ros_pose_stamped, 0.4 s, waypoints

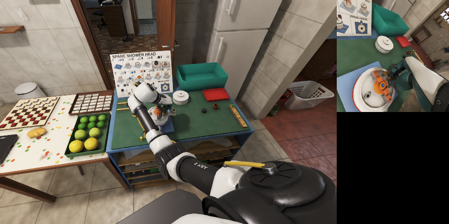R 562 -286 120, 1 -1 -100, 17 -99 1, 2, tips 15 38 124, 24 55 126, 6 54 125, -10 43 56, -22 42 51. Base. Camera 63 -41 701, 59 -33 -73, -48 -87 0
pose: {position: {x: 0.5623, y: -0.2864, z: 0.1202}, orientation: {x: 0.996, y: 0.085, z: 0.006, w: 0.007}}
gripper: {position: 0.0018}
thumb: {thumb_x: 0.0145, thumb_y: 0.0377, thumb_z: 0.1239}
index: {index_x: 0.0242, index_y: 0.0550, index_z: 0.1258}
middle: {middle_x: 0.0056, middle_y: 0.0540, middle_z: 0.1250}
ring: {ring_x: -0.0098, ring_y: 0.0431, ring_z: 0.0562}
little: {little_x: -0.0217, little_y: 0.0415, little_z: 0.0509}
base: {forward: 0.0000, left: 0.0000, turn_left: 0.000}

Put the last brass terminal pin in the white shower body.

pose: {position: {x: 0.5623, y: -0.2866, z: 0.1200}, orientation: {x: 0.996, y: 0.085, z: 0.006, w: 0.007}}
gripper: {position: 0.0165}
thumb: {thumb_x: 0.0145, thumb_y: 0.0303, thumb_z: 0.1241}
index: {index_x: 0.0244, index_y: 0.0642, index_z: 0.1254}
middle: {middle_x: 0.0056, middle_y: 0.0628, middle_z: 0.1250}
ring: {ring_x: -0.0098, ring_y: 0.0426, ring_z: 0.0582}
little: {little_x: -0.0212, little_y: 0.0395, little_z: 0.0529}
base: {forward: -0.0001, left: -0.0002, turn_left: 0.000}
